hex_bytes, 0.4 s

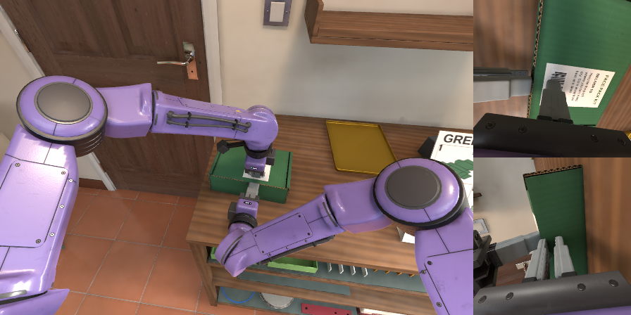R 47 539 392, 23 23 95, -6 97 -23, 13. L 58 516 436, 5 98 18, 22 -19 96, 0. Base. Head 12 46. Camera 604, 0 72 70, 100 0 0

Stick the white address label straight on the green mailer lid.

8018007D0800800800DBD8177E5747800800800FFD800800800800800
